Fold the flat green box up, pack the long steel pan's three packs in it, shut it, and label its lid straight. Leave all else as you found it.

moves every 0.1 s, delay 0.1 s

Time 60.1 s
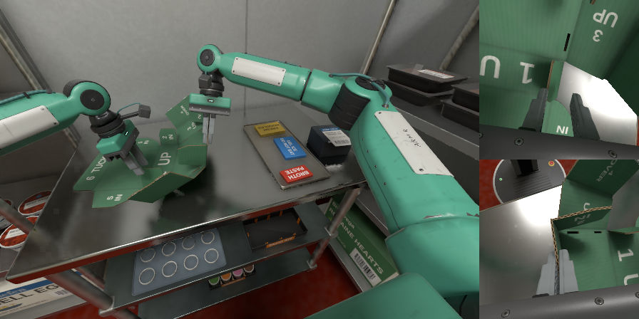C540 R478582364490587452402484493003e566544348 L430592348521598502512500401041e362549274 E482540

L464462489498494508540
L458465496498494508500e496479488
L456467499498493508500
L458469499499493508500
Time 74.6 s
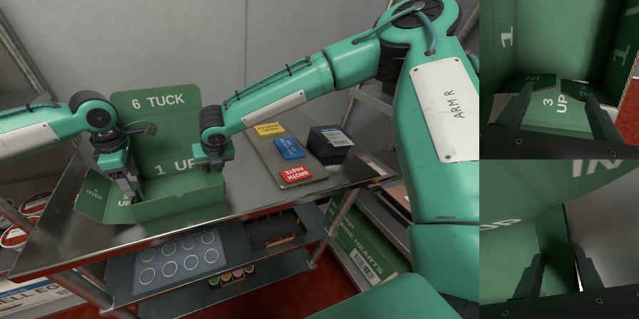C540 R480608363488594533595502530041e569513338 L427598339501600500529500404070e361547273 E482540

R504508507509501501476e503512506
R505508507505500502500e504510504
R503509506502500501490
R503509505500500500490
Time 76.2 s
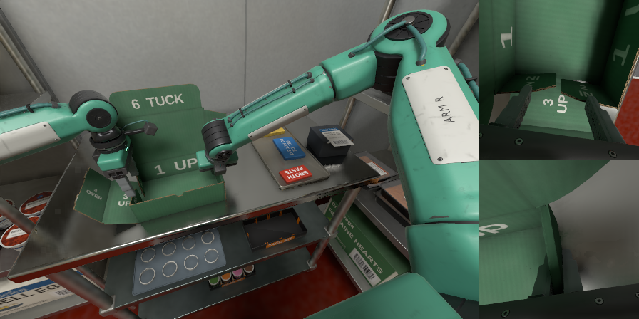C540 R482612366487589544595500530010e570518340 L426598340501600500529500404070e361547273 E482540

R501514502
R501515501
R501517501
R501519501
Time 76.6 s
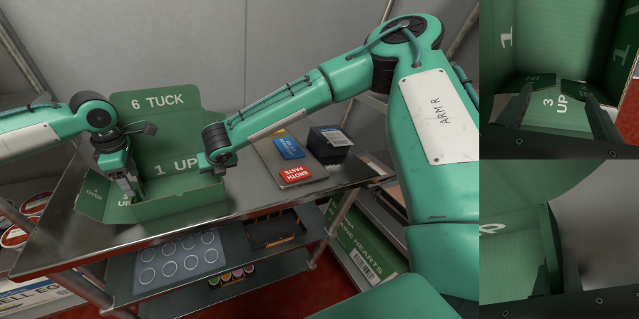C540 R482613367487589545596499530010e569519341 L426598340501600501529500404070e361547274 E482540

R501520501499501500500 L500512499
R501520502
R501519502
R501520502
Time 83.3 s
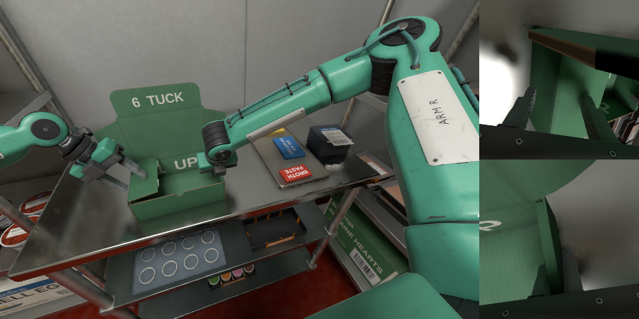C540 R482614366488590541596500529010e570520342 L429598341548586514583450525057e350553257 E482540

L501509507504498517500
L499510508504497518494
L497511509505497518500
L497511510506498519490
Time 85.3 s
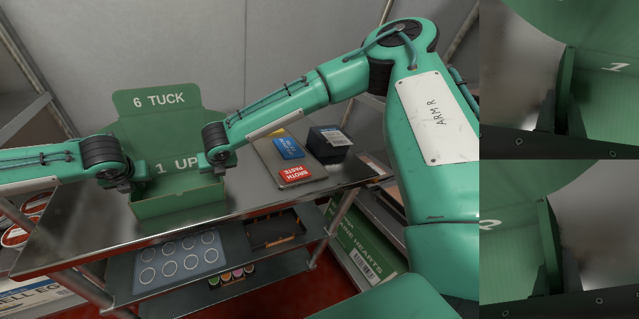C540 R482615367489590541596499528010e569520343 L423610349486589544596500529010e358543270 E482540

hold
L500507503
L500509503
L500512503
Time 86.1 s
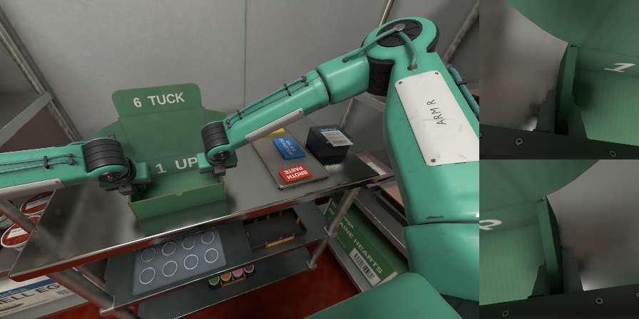C540 R482615367489590541596499528010e569520343 L422612350486588545595500530009e358545271 E482540

L501519501
L501521502
L501521502
L501522502
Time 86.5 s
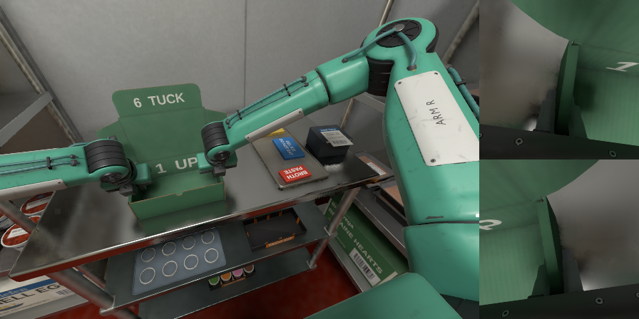C540 R482615367489590541596499528010e568520343 L422613350486589544595501530010e358545272 E482540

L500523502
L500523502
L500524503
hold
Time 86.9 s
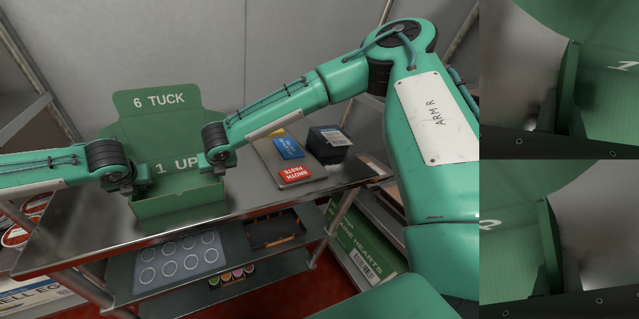C540 R482615367489590541596499528010e568520343 L422614350486590542595500530010e358546272 E482540

L500524503
hold
hold
hold
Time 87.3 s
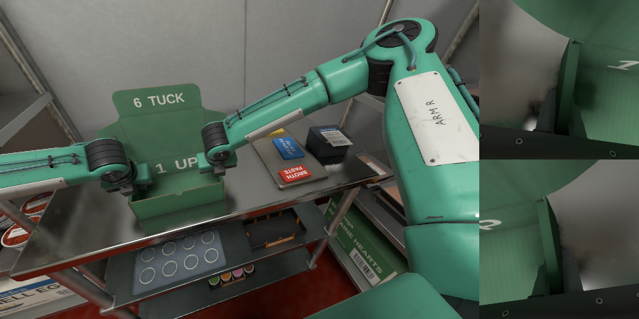C540 R482615367489590541596499528010e568520343 L422614350486590542595500530010e358546272 E482540

hold
R500520502502499501516 L500522503502502500516
R500517502 L500519503501502500500
R501512501501500500500 L499514502500501500500
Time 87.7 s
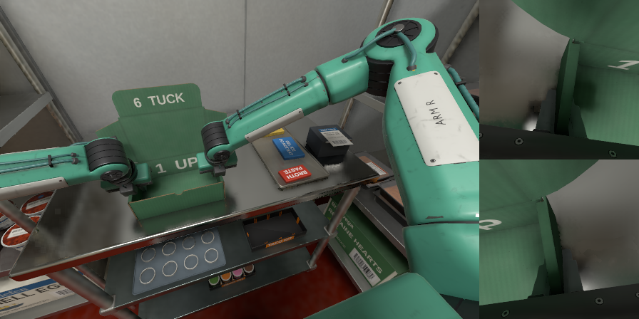C540 R482615367489591541596499528011e568520343 L423614350487590541595501530011e359546272 E482540

R502507501501500499500 L498508501501500501500
R502499500501500499500 L498501501501499501500
R502489499501500500500 L499491499500499501500
R502471495500500500500e508483492 L501473495499500500500e500484496
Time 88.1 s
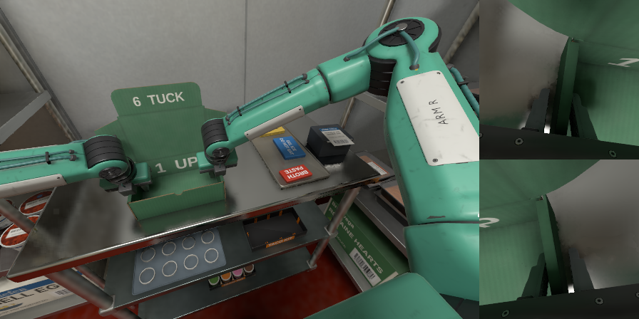C540 R483614365491592537596498528026e570520341 L423613348488592538596500529025e359545270 E482540

R505454490498498500540e513476488 L503454490497502499510
R513452489496492498540e524481488 L502446487495507500500
R522461493493485495540e531492490 L500450488494514502500
R529477500491478493540e535504493 L496459492492522503500
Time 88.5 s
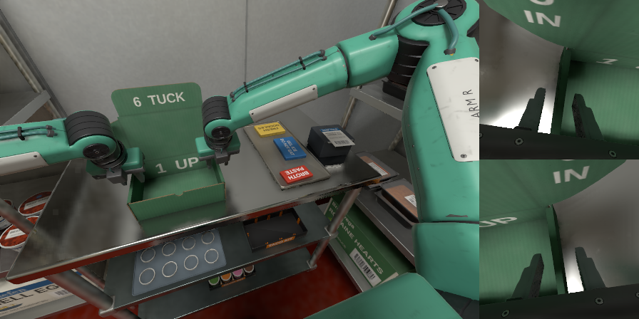C540 R486599362490594534594498533053e577512336 L424598344490594534597501525035e359536266 E482540

R534490503490473493528e535513496 L493466495491527504500
R536497503490471492500 L491470495492529505500
R537498503491472492500 L492470494493529505500
R540498504491472491500 L491470493492530505500
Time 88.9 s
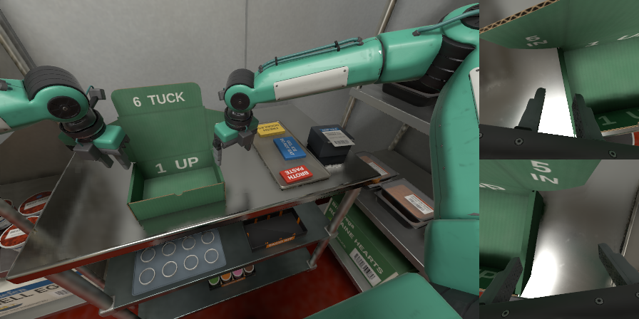C540 R499592362491598516576496565100e592515333 L421582341495597525599508488035e358530261 E482540

R542498508491475491500e520512497 L491471494492530505500
R545502518492487493500e517510496 L491472498492530504500
R545507527494501495500e515511497 L491474503492530503500
R542511533497515497500e513512498 L490477511492530502500
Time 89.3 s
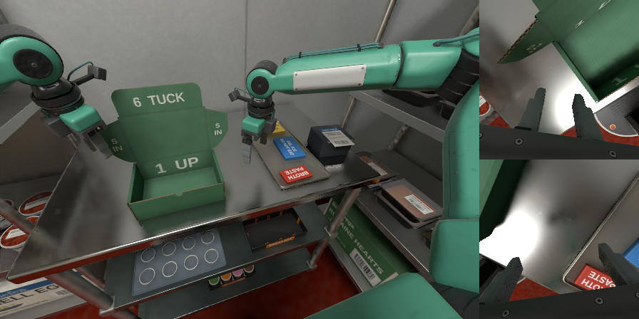C540 R517592367499600501551500586100e602521331 L417569340498599515584510446035e358527261 E482540

R539513537499526498500e510511499 L488480519493530500500
R538513539500531499500e508510500 L487484529492529497500
R537513539501531499500 L487488535492528495500
R536513539501531499500e506520504 L489492532494523495500
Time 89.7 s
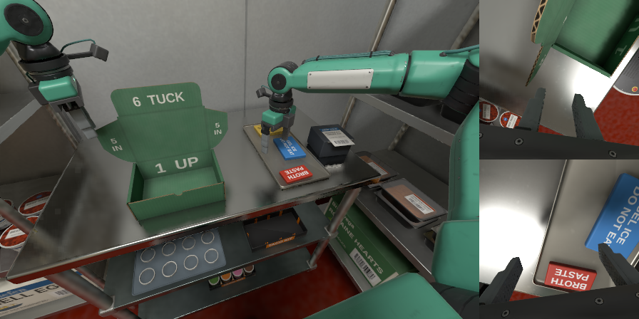C540 R534597382501600497576501565100e607525330 L412560348503600503553501415035e364526268 E482540

R534513536501530499500e503520505 L492495523496517497500
R528510528501524500500e500512504 L496497511498509499500
R519505519501516500500
R509502509501508500500 L499499498501500500500
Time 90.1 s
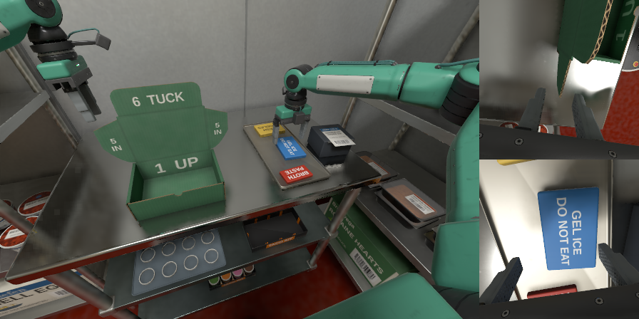C540 R548603396501600497596500529100e610531330 L409557358508599494529492405035e371527277 E482540

R502500502 L499500498
hold
hold
hold
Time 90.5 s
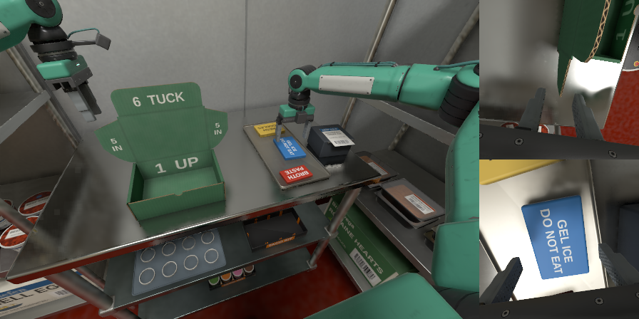C540 R551603399501600498598499522100e610532330 L409557358508599495529492405035e371527277 E482540

hold
L499499498
R499498497 L499498496
hold
hold
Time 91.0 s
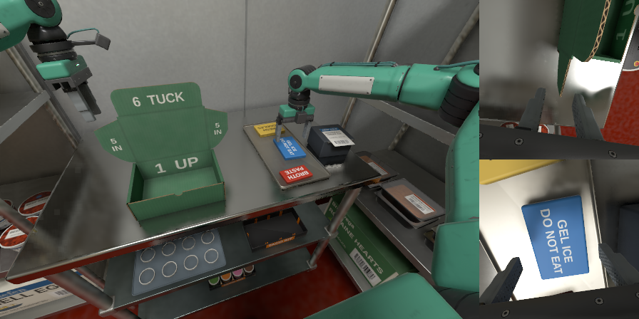C540 R551603399501600498598499522100e610532330 L409557358508600495529492405035e371527277 E482540

hold
R500508498
R500517497501501500500
R500523497502501501500
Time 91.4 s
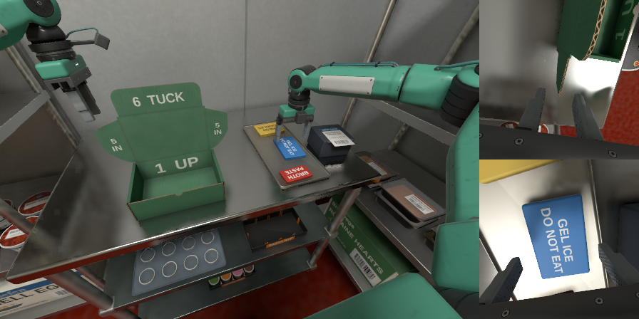C540 R551604399501600498598499522100e610533330 L409557358508600495529493405035e371527277 E482540

R500522498
R500518498
R500514498
R500507499
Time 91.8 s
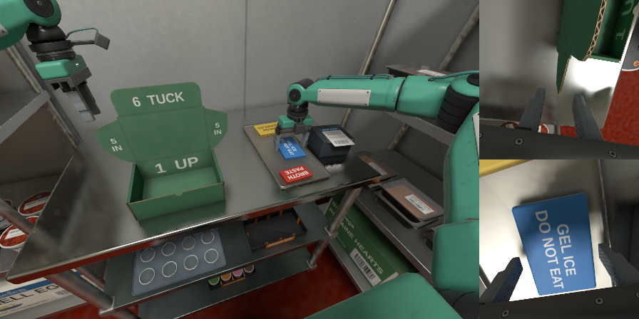C540 R551614398500600499598500521100e611537331 L409557358508600495529492405035e371527277 E482540

hold
hold
R500499499500500500483
Re496498502
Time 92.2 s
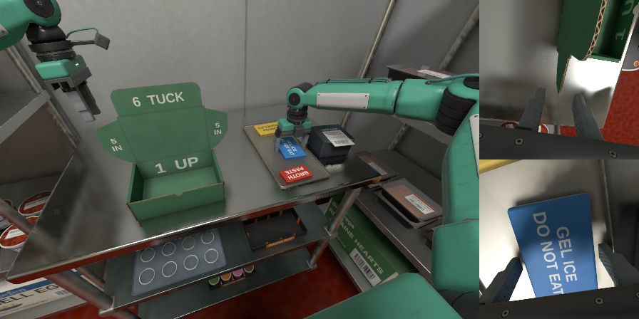C540 R551616398500600500598500521100e611538331 L409557358508600495529492405035e371527277 E482540

hold
hold
hold
R499499499501500500497
hold
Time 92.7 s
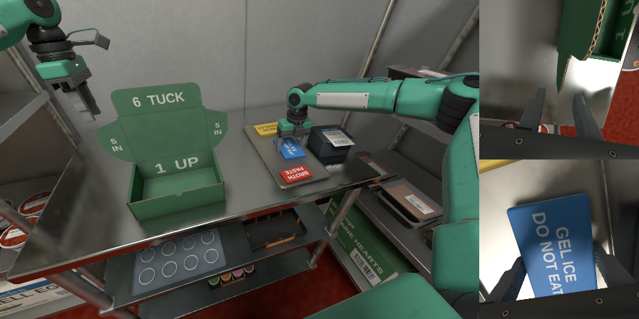C540 R551616398500600500598500521085e611537331 L409557358508600495529492405035e371527277 E482540

hold
R500499499500500500500
hold
R500497499
R500488498
R498476497500499500500
R491463490500493500500
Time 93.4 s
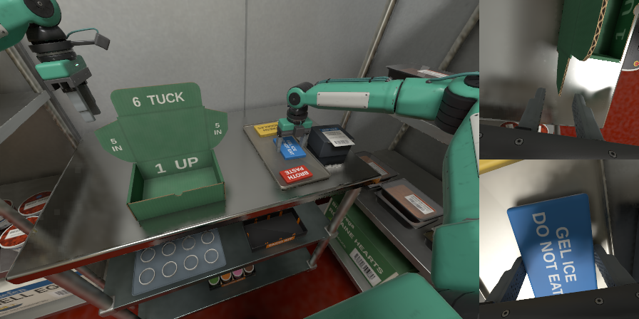C540 R551615398500600500598500521085e611537331 L408557358508600495529492405035e371527276 E482540

R482458480500485500500e496482497
R471465470500477499500
R463477463500471499500 L499499498
R461485460500468500500
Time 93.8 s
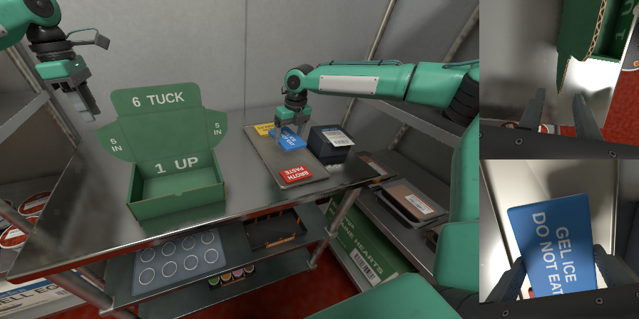C540 R544600391500600500591500541085e611530329 L409557358508600495529492405035e371527277 E482540

R461486459500468500500e488491504
R461485459500468500500e485488505
R459485460500469500500e481489507
R456488463500470500500e474490510
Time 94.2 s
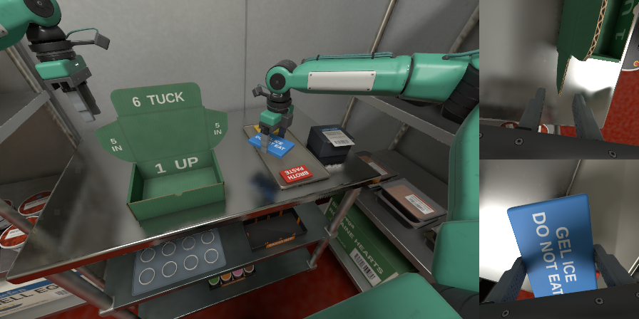C540 R527594375501600500563499578085e607526330 L409557358508600495529492405035e371527277 E482540

R452491467500472500500e467492513
R448493474499476500500e459493516
R445495479499480500500e453494516
R443497482500481501500e450496515
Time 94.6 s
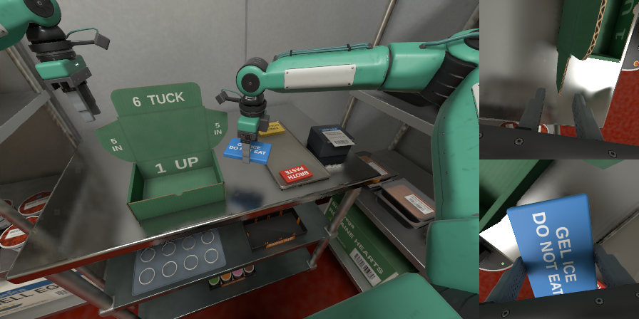C540 R507590362501600500526500596085e594522335 L408557358508600495529492405035e371527277 E482540

R443498483500482501500e449498513
R444497483500482501500e448500511
R445498482500482501500e447501508
R444498483501482501500e446504506
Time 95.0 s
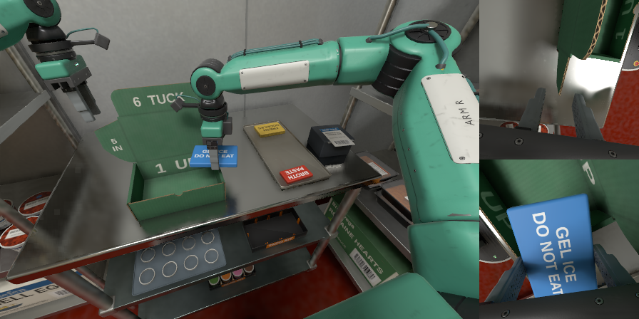C540 R483589355501600499499501600085e573520340 L409557358508600495529492405035e371527277 E482540

R446500484501483500500e447507504
R458514487500486500500e456513504
R473529491500491501500e470516504
R489540496500496501500
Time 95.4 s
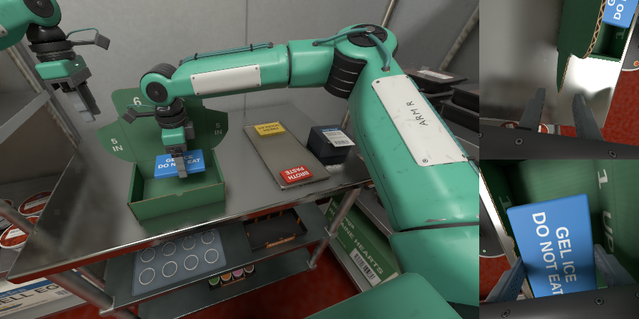C540 R461591349501600500475500597085e552522342 L409557358509599495529493405035e371527277 E482540

R498542499
R502540500
R502534499e495519505
R501523499e496512503
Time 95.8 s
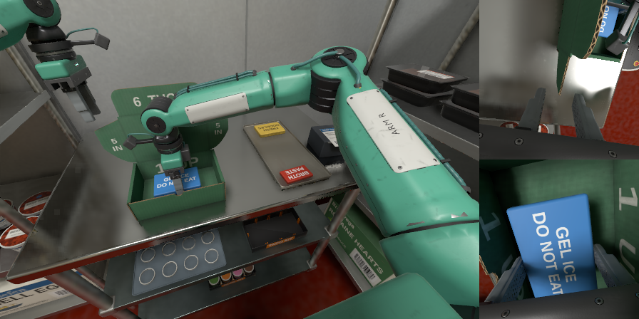C540 R457609348501600500471500596085e547531344 L409557357508600495529492405035e371527277 E482540

R501513499e497509502
R501505499e498505501
R502501499e499502500
hold
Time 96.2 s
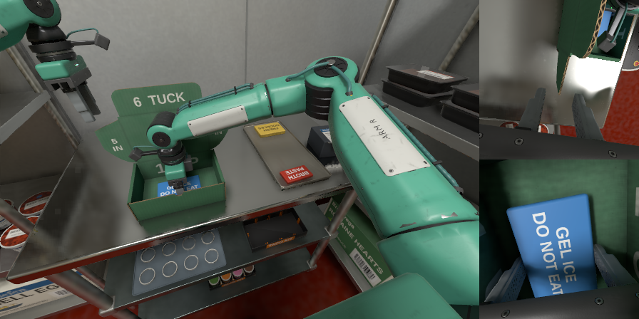C540 R457616348500600500471500596085e546535345 L409557357509600495529493405035e371527277 E482540

hold
R501499499
hold
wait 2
R501499500500500500513
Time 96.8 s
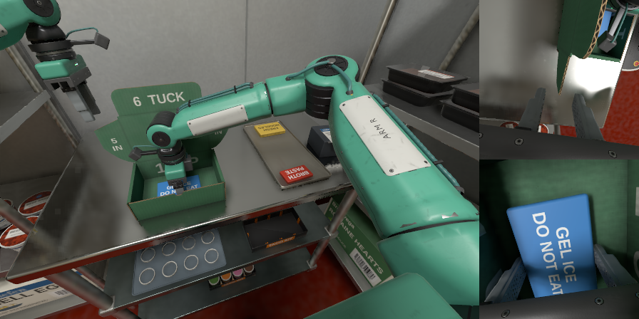C540 R457616348500600500471500596085e546534345 L409557358509599495529492405035e371527277 E482540

hold
hold
R501499499
hold
R501492499
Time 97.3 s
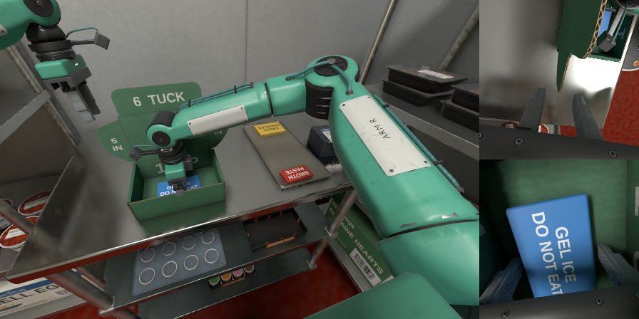C540 R458616348501600500471500596098e546534345 L409557358509599495529492405035e371527277 E482540

R502481499
R502465499
R502451498500500500503e505478494
R509447501e511475493
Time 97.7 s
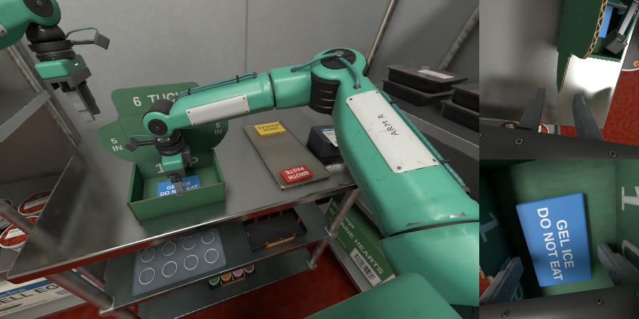C540 R458606348501600500471500596099e547531344 L409557357509599495529492405035e371527277 E482540

R518451504e520478494
R534468509e533488497
R548485513e545496499
R556497515e552503499
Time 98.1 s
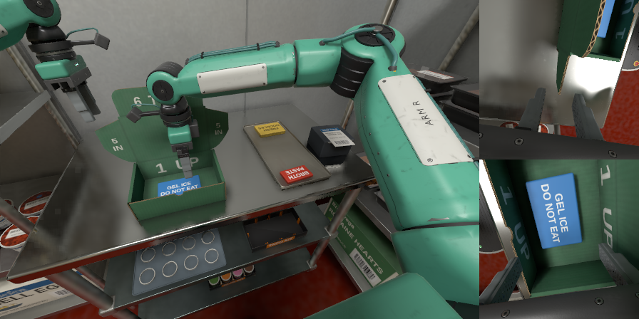C540 R468589351500600500471500596101e557521342 L409557358509599495529493405035e371527277 E482540

R557500515500499500500e552505497
R557500515e552507494
R557500515e551507491
R556501515e548509489
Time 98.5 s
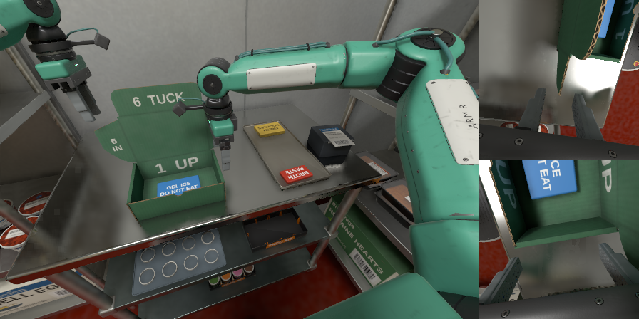C540 R492589357500600500470500595101e579523340 L409557358508600495529492405035e371527277 E482540

R555500517501500500500e546511488
R549502524e538512489
R543504534e525512493
R532506543e510512499
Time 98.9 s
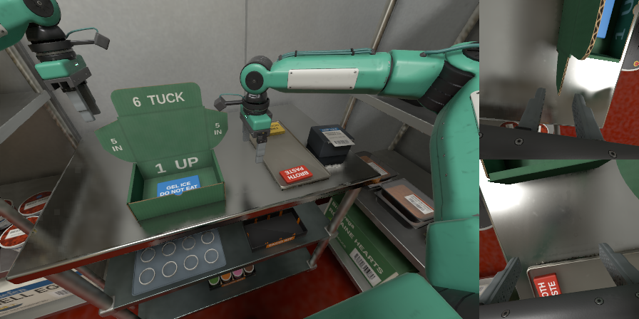C540 R514590366499600500470500595101e599527335 L408557358508600495529493405035e371527277 E482540

R521507551e497510505
R515509554e487510510
R514509554e483511512
R514508554e479511513
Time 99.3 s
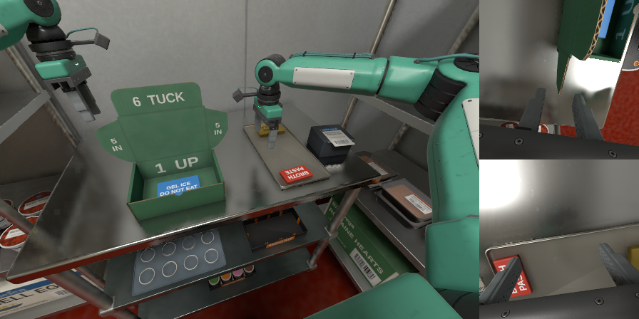C540 R524594388500600499470501595101e601531335 L409557358508600495529493405035e371527277 E482540

R513508554e476511513
R513508555e470512515
R512509554e466514515
R512509553501499500500e460516516
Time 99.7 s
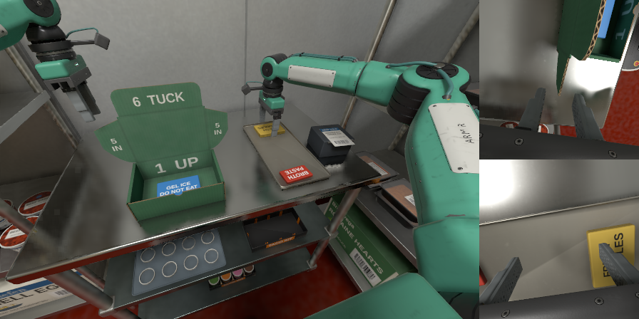C540 R530597411500600499470501595101e592536340 L409557358508600495529493405035e371527277 E482540

R512508553e453519515
R509506543e453519513
R506505530e458516509
R503502516
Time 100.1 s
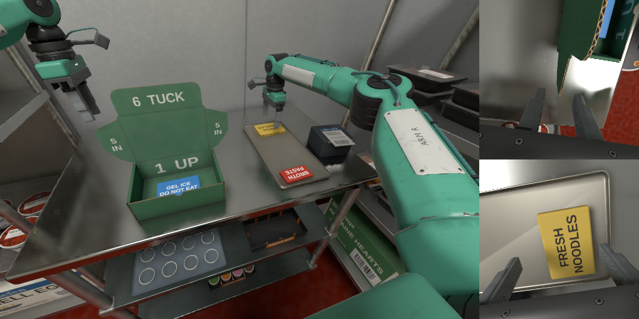C540 R536601431500600499469501595101e576542346 L409557357508600495529492405035e371527276 E482540

hold
hold
hold
R499509498
